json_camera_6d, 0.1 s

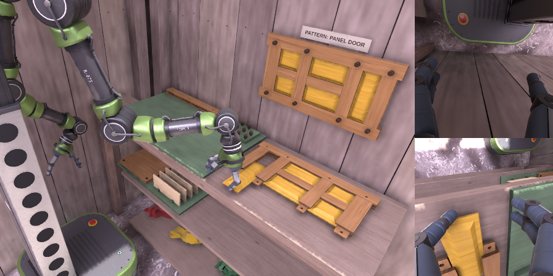R 47 143 1042, -27 67 69, -67 -65 36, 80, tips 0 -49 145, 12 48 146, -12 48 147. L -714 154 1458, -17 89 43, -67 22 -71, 126, tips 0 75 145, 12 -74 147, -12 -74 147. Base. Camera 1574, 5 -84 -54
{"right": {"position": [0.047, 0.143, 1.042], "rotation": [-0.691, 0.364, -0.624, -0.669, -0.648, 0.363], "gripper": 0.080, "thumb": [0.000, -0.049, 0.145], "index": [0.012, 0.048, 0.146], "middle": [-0.012, 0.048, 0.147]}, "left": {"position": [-0.714, 0.154, 1.458], "rotation": [0.726, 0.405, -0.556, -0.667, 0.216, -0.713], "gripper": 0.126, "thumb": [0.000, 0.075, 0.145], "index": [0.012, -0.074, 0.147], "middle": [-0.012, -0.074, 0.147]}, "base": [0.000, 0.000, 0.000]}

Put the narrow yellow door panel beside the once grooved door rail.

{"right": {"position": [0.060, 0.141, 1.058], "rotation": [-0.691, 0.362, -0.626, -0.668, -0.651, 0.360], "gripper": 0.080, "thumb": [0.000, -0.049, 0.145], "index": [0.012, 0.048, 0.146], "middle": [-0.012, 0.048, 0.146]}, "left": {"position": [-0.714, 0.154, 1.458], "rotation": [0.726, 0.404, -0.556, -0.667, 0.216, -0.713], "gripper": 0.126, "thumb": [0.000, 0.075, 0.145], "index": [0.012, -0.074, 0.147], "middle": [-0.012, -0.074, 0.147]}, "base": [0.000, 0.000, 0.000]}
